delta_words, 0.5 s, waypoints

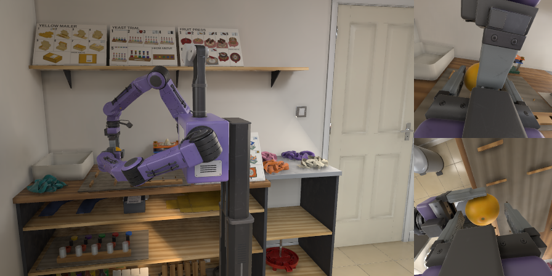R -490 349 1618, 1 100 0, -10 0 100, 94. L -492 365 1620, -9 0 100, 100 0 9, 77. Base. Camera 1417, 0 17 98, 100 0 0

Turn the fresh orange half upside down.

R right 1 down 9 tipleft 1 close 8 L right 1 tipaway 0 close 5 B500500500
